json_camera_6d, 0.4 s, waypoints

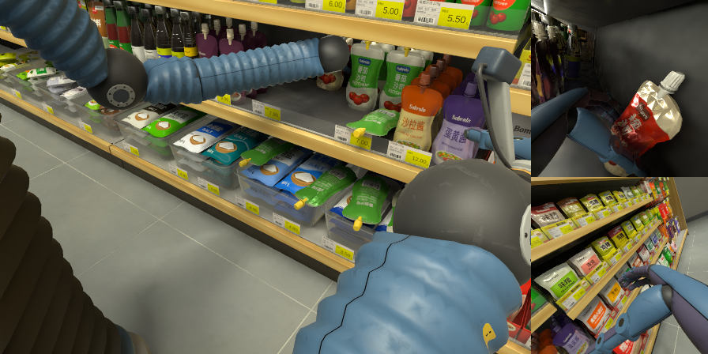R 291 -33 396, 33 -33 89, 94 18 -29, 116, tips 15 -27 139, 23 111 142, 6 111 142, -11 111 137. L 188 -331 1129, 50 4 86, 79 37 -48, 83, tips 13 23 140, 23 -75 142, 6 -75 142, -10 -83 138. Camera 866, -2 -81 -58
{"right": {"position": [0.291, -0.033, 0.396], "rotation": [0.067, -0.928, -0.366, 0.941, 0.181, -0.287], "gripper": 0.116, "thumb": [0.015, -0.027, 0.139], "index": [0.023, 0.111, 0.142], "middle": [0.006, 0.111, 0.142], "ring": [-0.011, 0.111, 0.137]}, "left": {"position": [0.188, -0.331, 1.129], "rotation": [0.339, -0.927, -0.158, 0.794, 0.373, -0.481], "gripper": 0.083, "thumb": [0.013, 0.023, 0.140], "index": [0.023, -0.075, 0.142], "middle": [0.006, -0.075, 0.142], "ring": [-0.010, -0.083, 0.138]}}

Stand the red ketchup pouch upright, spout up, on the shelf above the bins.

{"right": {"position": [0.291, -0.033, 0.396], "rotation": [0.066, -0.928, -0.367, 0.941, 0.181, -0.288], "gripper": 0.116, "thumb": [0.015, -0.027, 0.139], "index": [0.023, 0.111, 0.142], "middle": [0.006, 0.111, 0.142], "ring": [-0.011, 0.111, 0.137]}, "left": {"position": [0.188, -0.331, 1.129], "rotation": [0.339, -0.927, -0.158, 0.794, 0.373, -0.481], "gripper": 0.068, "thumb": [0.015, 0.014, 0.141], "index": [0.023, -0.068, 0.142], "middle": [0.006, -0.067, 0.142], "ring": [-0.010, -0.073, 0.138]}}
